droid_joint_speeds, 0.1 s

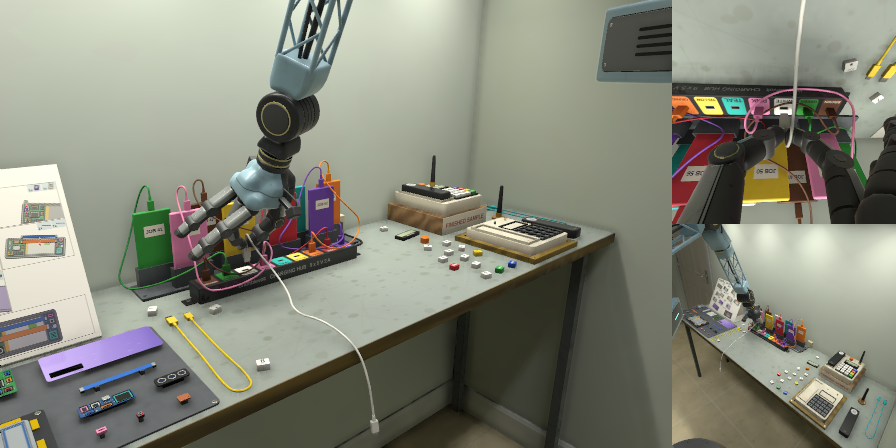R joints -65 67 -10 90 1 -2 -62, 528 679 923, 33 31 -89, -57 82 7, 1, tips 0 -11 176, 30 124 157, 0 13 178, -30 126 155. Torso joints 769. Base. Camera -398 589 1231, 95 -9 -29, -9 -100 0

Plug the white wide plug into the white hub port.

[0.06, 0.03, 0.06, -0.01, -0.04, -0.07, -0.03, 1.00, 0.000, 0.000, 0.000, 0.000, 0.000, 0.000, 0.000, 0.000, 0.000, 0.000, 0.000, 0.000, 0.000, 0.000, 0.000, 0.00]
